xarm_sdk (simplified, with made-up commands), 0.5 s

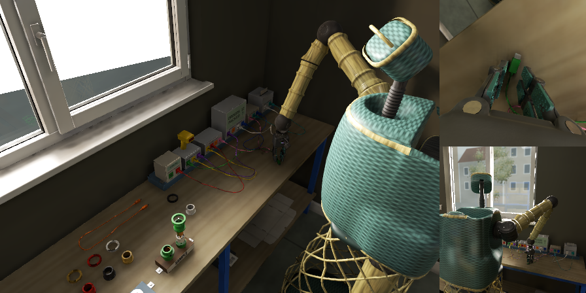R 554 -259 33, -1 0 -100, 70 71 -1, 30. Camera -107 1064 1162, 51 -62 -59, -77 -64 1
arm.set_servo_cartesian([554.1, -259.0, 33.0, -179.6, -0.3, 135.6])
arm.set_gripper_position(228)

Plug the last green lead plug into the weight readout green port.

arm.set_servo_cartesian([553.6, -259.6, 16.4, -179.7, -0.2, 135.5])
